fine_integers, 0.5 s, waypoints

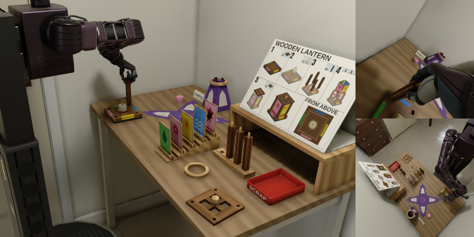R 459 188 950, 0 0 -100, 98 -18 0, 15, tips 13 24 104, 20 52 105, 5 52 105, -8 34 53, -17 32 46. Base. Camera -301 -1254 1512, 53 73 -42, 81 -59 1
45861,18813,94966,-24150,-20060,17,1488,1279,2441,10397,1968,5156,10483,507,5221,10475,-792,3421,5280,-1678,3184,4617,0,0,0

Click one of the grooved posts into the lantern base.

45830,18804,94173,-24144,-20059,14,27,1447,4099,9832,1845,4407,10232,446,4477,10156,-802,3430,5318,-1637,3182,4597,-23,1,-1
